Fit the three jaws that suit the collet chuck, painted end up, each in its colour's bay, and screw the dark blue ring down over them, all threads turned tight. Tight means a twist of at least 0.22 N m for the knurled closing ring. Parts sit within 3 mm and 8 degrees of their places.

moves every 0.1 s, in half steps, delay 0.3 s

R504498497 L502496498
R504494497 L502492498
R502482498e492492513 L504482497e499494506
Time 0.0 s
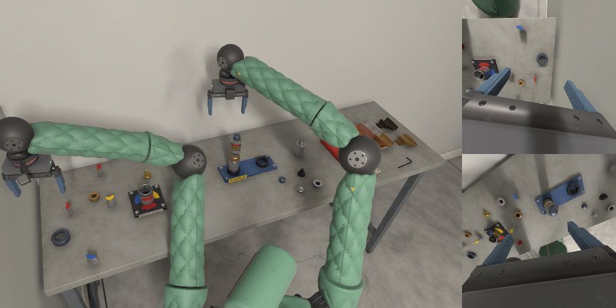C544 R508692500500600500599500515110e603666420 L375702408500600500401500485110e478704446

R502466498e492474513 L504468497e501478508
R504454497e492464513 L504454497e501468508
R504446497e490464514 L504446497e499464504
R504446497e488466514 L502444498e497464505
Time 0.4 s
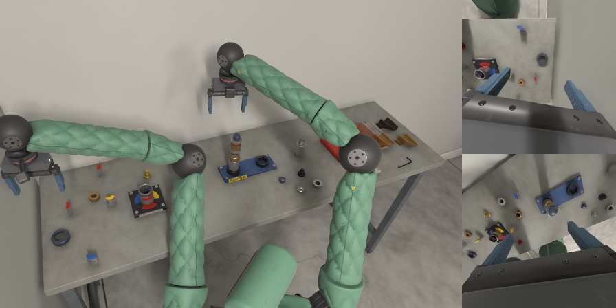C544 R508690500500600500599500515110e603665420 L375701408500600500401500485110e478703446

R502454498e490468514 L502452498e497468507
R502460498e492468513 L502458500e501470506
R502456500e492466513 L502456500e501468506
R504454497e492466513 L504456497e499468506
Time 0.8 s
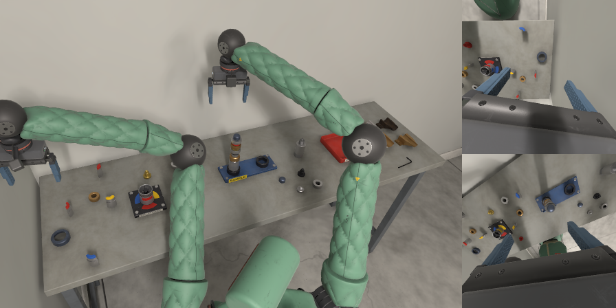C544 R508678500500600500599500515110e603655420 L375689408500600500401500485110e478693446

R504456497e492466513 L503456495e499468506
R504460497e492468513 L503460495e499470508
R504460497e492466513 L502458498e499470508
R504466497e494466513 L502466500e502472510
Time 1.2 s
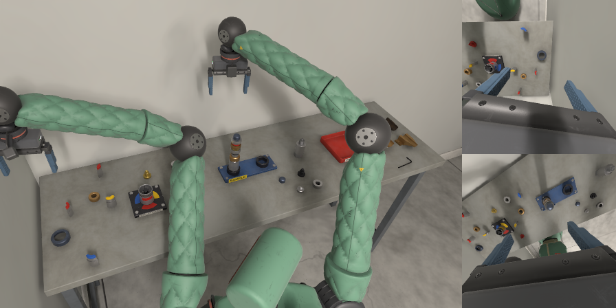C544 R508669500500600500599500515110e603646420 L375680408500600500401500485110e478684446

R504480497e494480513 L504480497e504486510
hold
hold
L502496500
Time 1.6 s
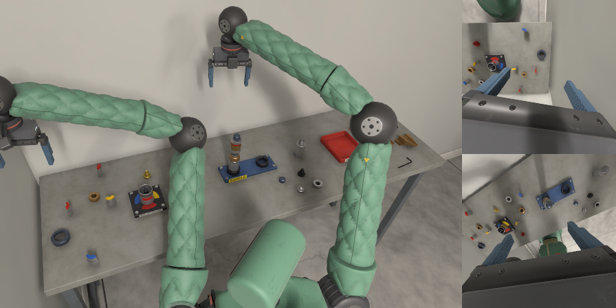C544 R508662500500600500599500515110e603637420 L375673408500600500401500485110e478675446

R502496498
hold
B500497499
B499490498
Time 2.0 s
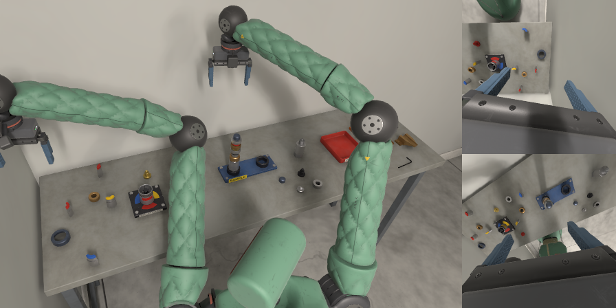C544 R508662500500600500599500515110e603636420 L375672408500600500401500485110e478675446

B498480496
B498469493
B497459490
B496450488
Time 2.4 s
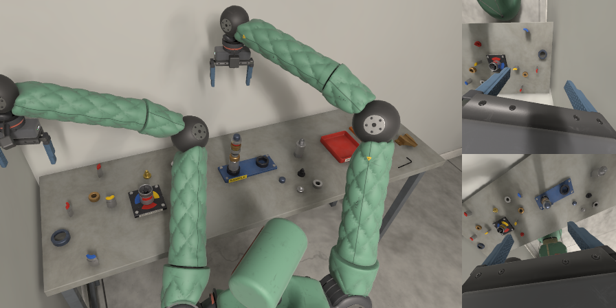C544 R511662500501600500599499515110e605636420 L377673409500600500401500485110e481674447

B495444487
B495439486
B495436485
B495435484
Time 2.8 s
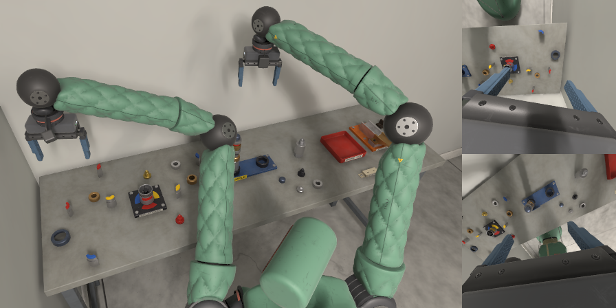C544 R537662503500600500599500511110e626636419 L401672416500600500401500488110e502674449

B495435484
B495439485
B495442486
B496450488
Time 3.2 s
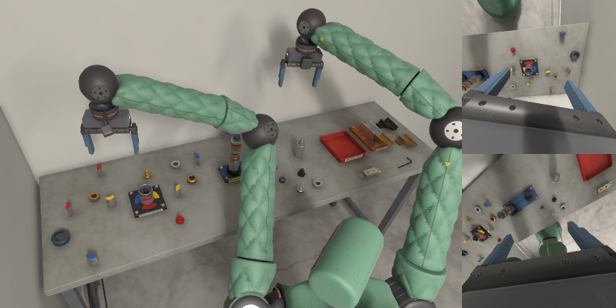C544 R573662504500600500600500507110e657636417 L433672424500600500400500493110e535674453

B497457490
B497467492
B498477495
B499489497
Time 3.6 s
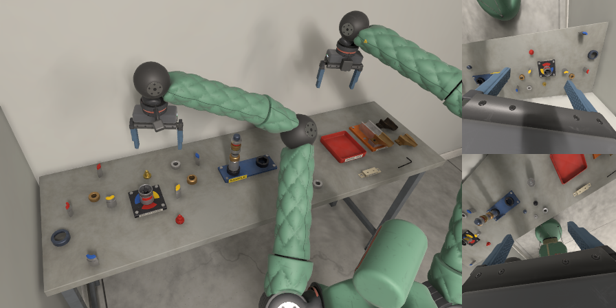C544 R605661504500600500600500503110e685636414 L461672429499600500400499497110e565674454

hold
hold
hold
hold
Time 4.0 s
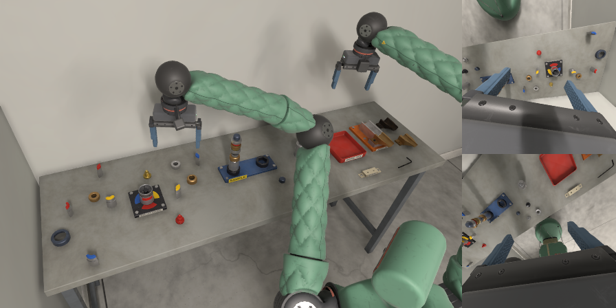C544 R615662504500600500600500501110e697636412 L471672431499600500400499498110e577674455

hold
hold
hold
hold
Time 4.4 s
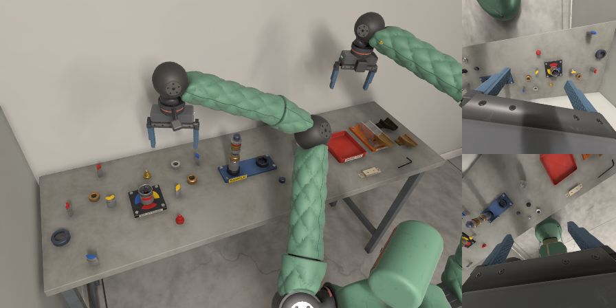C544 R614662504500600500600500501110e697636412 L470672431500600500400500498110e577674455

hold
L501498496500500500460
L495508491500500500460e505494495
L479524483500500500460e509476480
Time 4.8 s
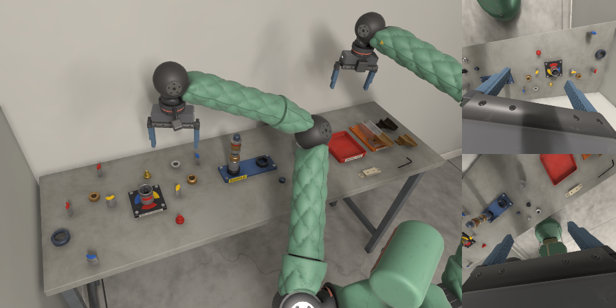C544 R614662504500600500600500501110e697636412 L469672431500600500400500498110e577674455

L461546470502500500463e504464471
L446566462e481480485
L433578458500502502500e458502506
L429582458e444516519
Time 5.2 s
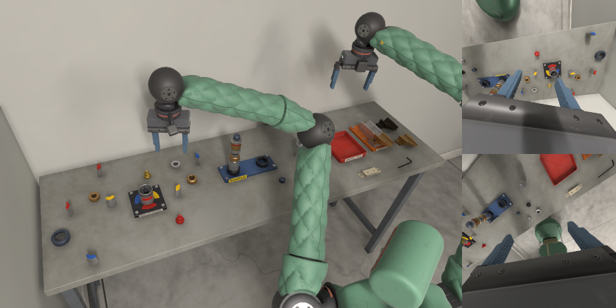C544 R614662504500600500600500501110e697636412 L466677429500600500400500498058e578671452

L430582456e438518520
L430582454500502500500e432518517
L432580452e429518513
L432582452e427522513
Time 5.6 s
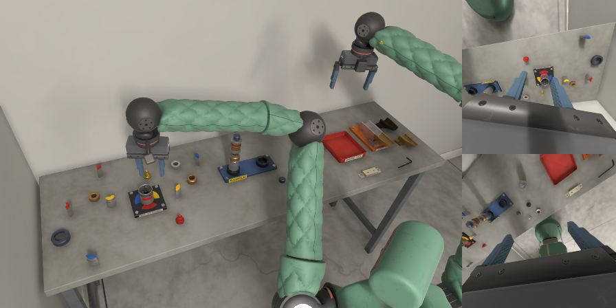C544 R614661504500600500600500501110e697636412 L453692421500600500400500499048e570668450

L430584454e423524512
L429584456500502502500e420524508
L429582456e418524505
L430582454e415526501
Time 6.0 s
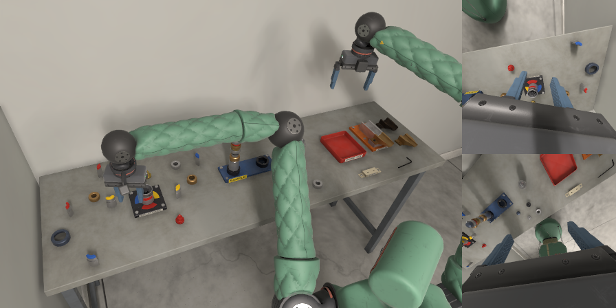C544 R614661504500600500600500501110e698636412 L435714410501600500400501500048e554670452

L430582454e415528499
L432580454500502502500e414530495
L439572459e422530494
L448560467e434528494
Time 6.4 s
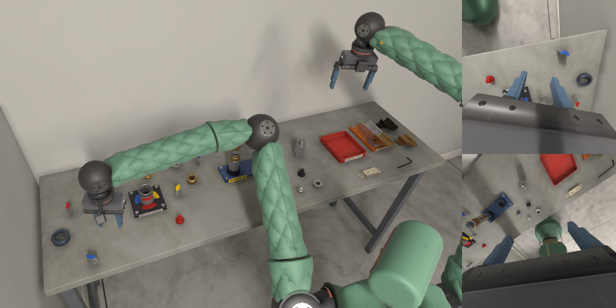C544 R614662504500600500600500501110e698636412 L421731402500600500400500501048e535673451

L460546474
L473530480
L486516488
L495506493
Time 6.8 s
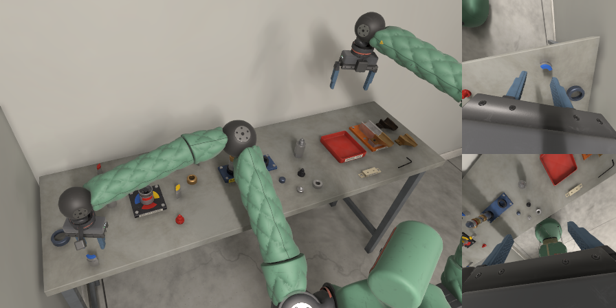C544 R614662504500600500600500501110e698636412 L406748393500600500400500502048e518678448

hold
hold
hold
hold
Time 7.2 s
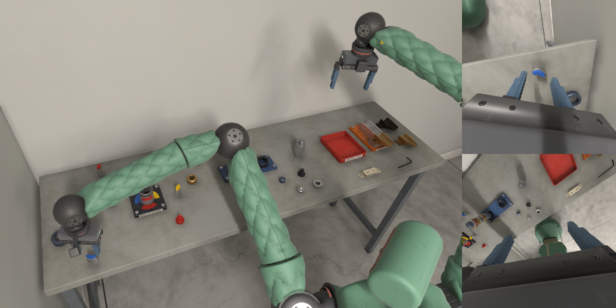C544 R614662504500600500600500501110e698636412 L402753390500600500400500502048e512680447

hold
L504492497
hold
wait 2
L502506498500502498500
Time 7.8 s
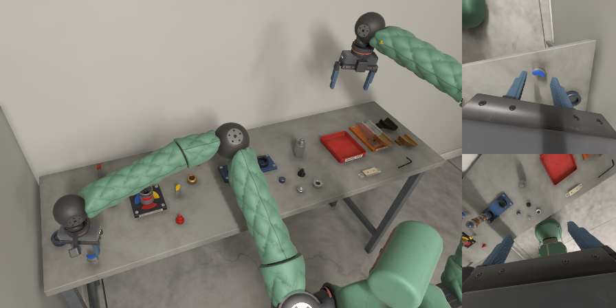C544 R614662504500600500600500501110e698636412 L402753390500600500400500502048e512680447

L500518500500504498500
L498528500500504500500
L500532500
L502530500500502500500
L502524498
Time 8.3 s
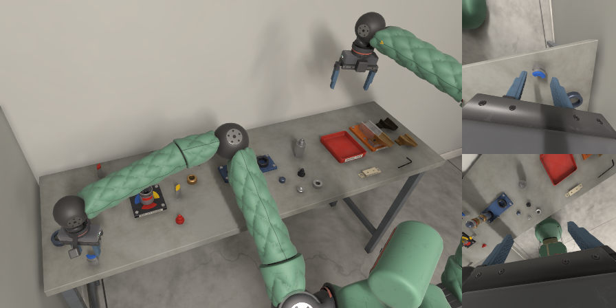C544 R614662504500600500600500501110e698636412 L402754390501600500400501503048e511680447

L502514498
L502506498500500500460
L504502497500500500460
L504500497500500500460
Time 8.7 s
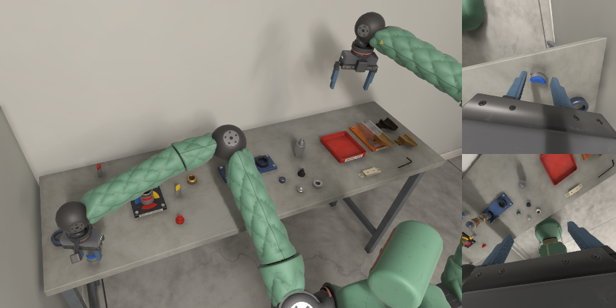C544 R614662504500600500600500501110e698636412 L402762391501600500400501505048e510683448

hold
hold
hold
L502498498500500500460
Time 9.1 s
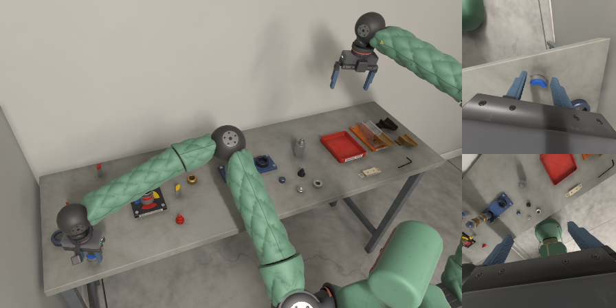C544 R614662504500600500600500501110e698636412 L402764391501600500400501505048e510684449

L502498498500500500490
L502498498500500500490
L502498498500500500490
hold
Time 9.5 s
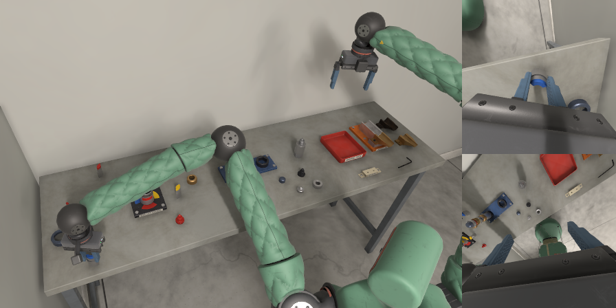C544 R614662504500600500600500501110e698636412 L402764391501600500400501505031e510684449

hold
L502480500e504496499
L502456502500502500500
L508426511502514500500
L514406526502528502500
L523398547500544502500
L532408564500556500500e564456492
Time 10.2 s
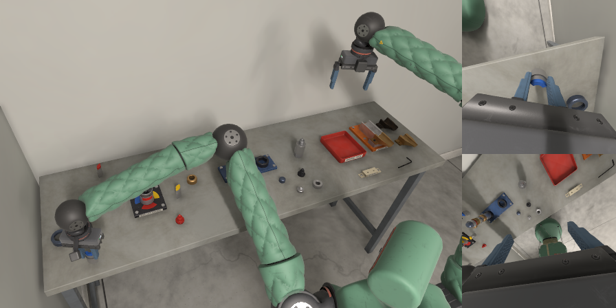C544 R614662504500600500600500501110e698636412 L402758391501600500400501507031e511681448

L537422581500562500500e569456491
L540438591500566500500e570464493
L544452600500568500500e568472496
L546460604502570500500
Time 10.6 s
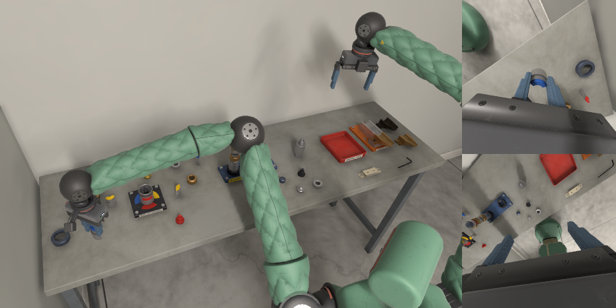C544 R615662504500600500600500501110e698636412 L407738403500600500409500542031e523671445

L547470606502570500500
L549482608502570500500
L546496604502568500500e544490499
L543508597502564500500e536492498
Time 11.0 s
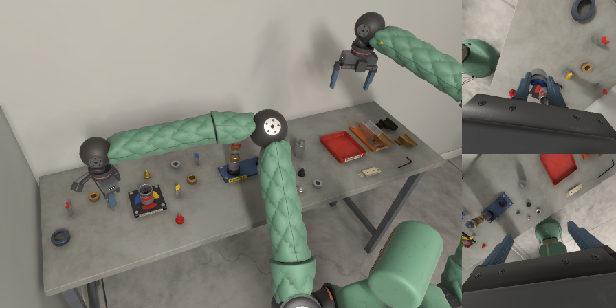C544 R614662504500600500600500501110e698636412 L417728426500600499443501582031e539663443

L537518579502554500500e523500505
L530524564502544500500e515506508
L521522545502532500500e507508509
L515516530500524500500e504508510
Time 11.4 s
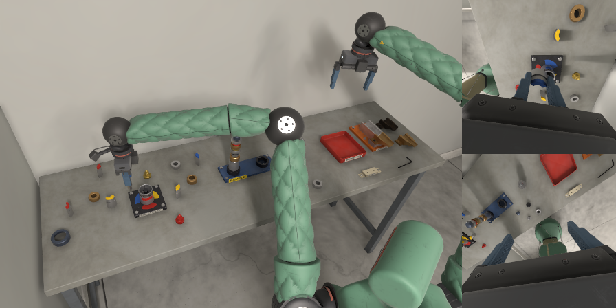C544 R614662504500600500600500501110e698636412 L426730449501600499490501599031e550659441

L511508517500514500500
L507500505502506502500
hold
L502494498500500500500
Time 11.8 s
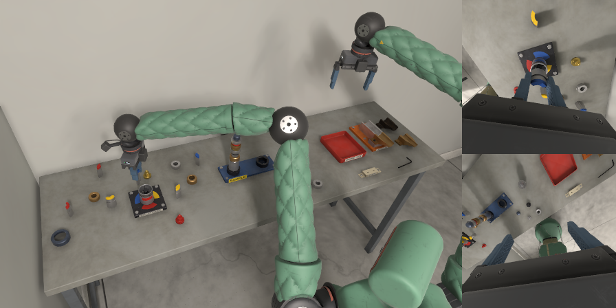C544 R614662504500600500600500501110e698636412 L430735458501600499513501599031e553659442

hold
hold
L504504497
L505510495500498502500
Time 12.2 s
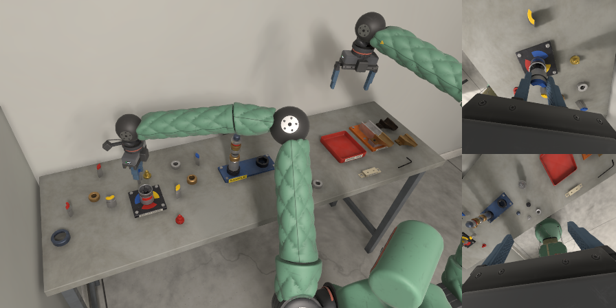C544 R614661504500600500600500501110e698636412 L430735459500600500515500599031e554658441

L503518495
L502524498
L502530498
L502532498
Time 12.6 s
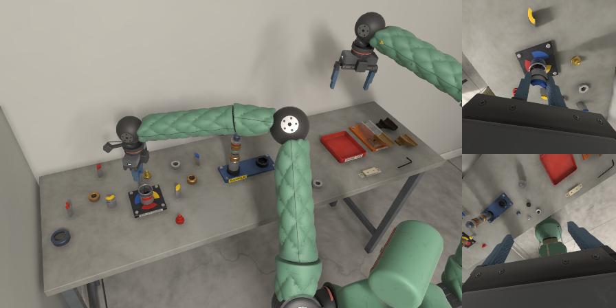C544 R614662504500600500600500501110e698636412 L431737459500600500514500599031e554659442

L502528498
L504522497
L504520497
L502520500
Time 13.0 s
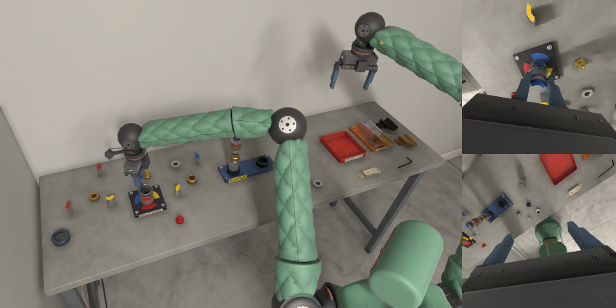C544 R614662504500600500600500501110e698636412 L431745459500600500514500599031e553661444

L502516500e489514510
L502512498
L501506496
L502502498
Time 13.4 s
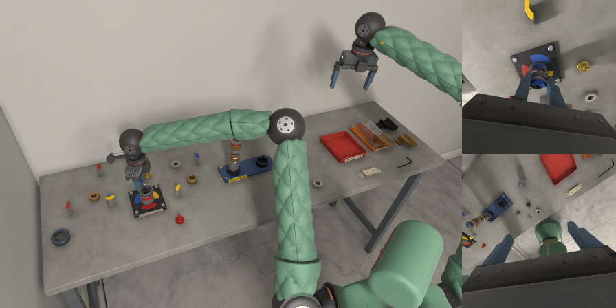C544 R614662504500600500600500501110e698636412 L431750459500600500514500599031e553663446

L500500498
hold
hold
L500498498500500500510
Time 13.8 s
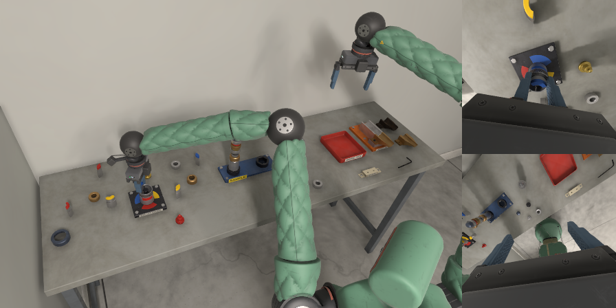C544 R614661504500600500600500501110e698636412 L431753459500600500514500599031e552663446

L500498498500500500509
hold
hold
hold
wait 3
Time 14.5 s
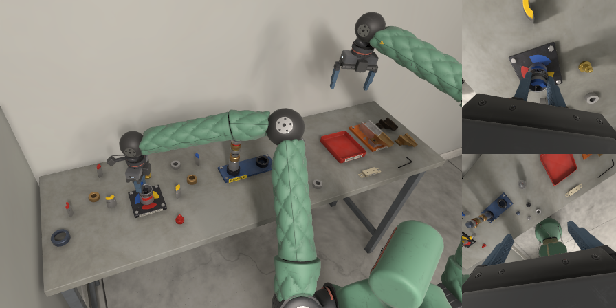C544 R614662504500600500600500501110e698636412 L431753459500600500514500599031e552663446

L504484497
L504468497
L489454494500498500508
L466442487500494500500
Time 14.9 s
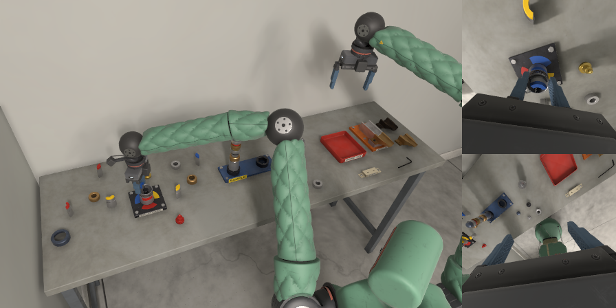C544 R614662504500600500600500501110e698636412 L430753459500600500514500599040e552664446

L434444480500488500500e439504495
L400454471500482500500e406514494
L381472466500478500500e386526495
L373486465500476500500e378536495
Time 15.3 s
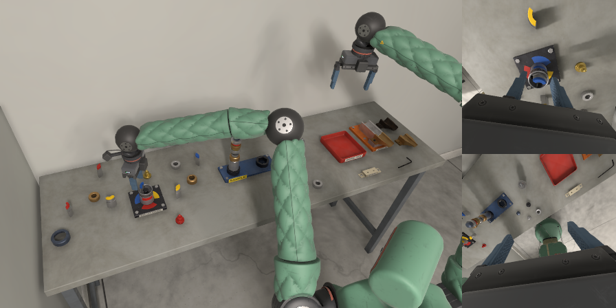C544 R614662504500600500600500501110e698636412 L427744458500600500512500599048e550662444

L375502465500476502500e378544495
L379522464500476502500e377556493
L394538470502478502500
L404548470502480502500
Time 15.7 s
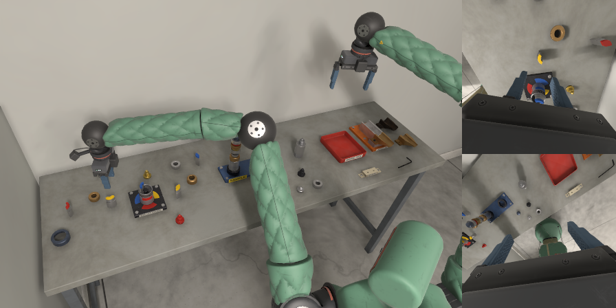C544 R614662504500600500600500501110e698636412 L403738451501600499496501600048e527665441

L424544477500484502500
L445536482500488502500
L466522489500492502500
L483510493
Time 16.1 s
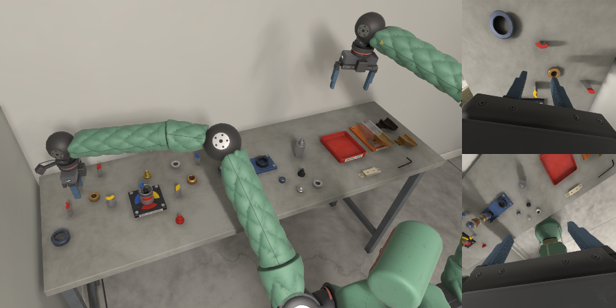C544 R614662504500600500600500501110e698636412 L377746445501600500479500598048e503676438

L495502497
hold
hold
hold
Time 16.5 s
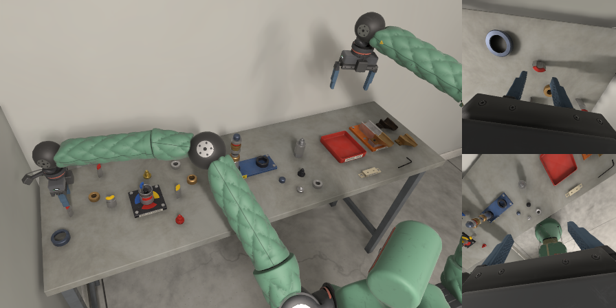C544 R614662504500600500600500501110e698636412 L368752442500600499473501596048e494682437

L502506498
L504516497502502500500
L504524497
L504528497500502500500
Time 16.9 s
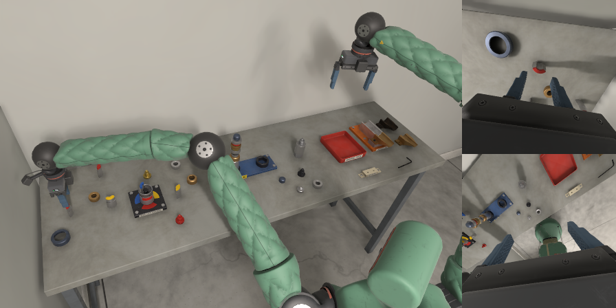C544 R614662504500600500600500501110e698636412 L368753442500600500473500596048e494682437

L504528497e491518507
L504524499
L502512498
L502506498500500500460
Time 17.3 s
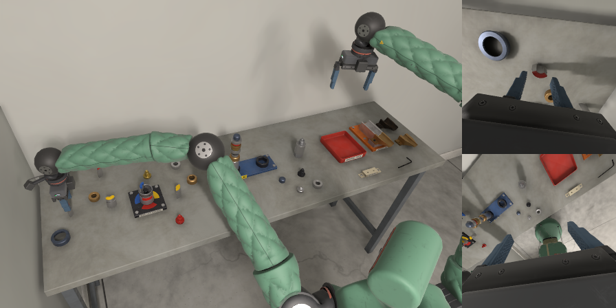C544 R614662504500600500600500501110e698636412 L368759442500600500474500597048e493684438

L502500498500500500460
L504498499500500502460
L504496499502500502460
hold
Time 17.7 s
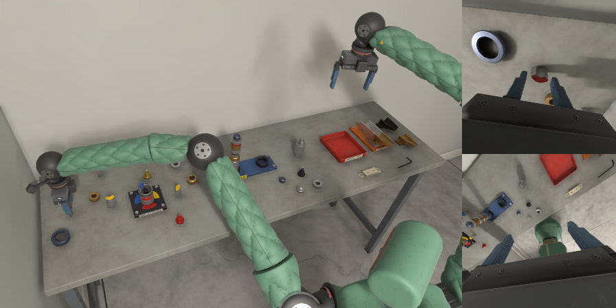C544 R614662504500600500600500501110e698636412 L368763442500600500475500597048e493684438

hold
hold
hold
hold
L502476498500502500500
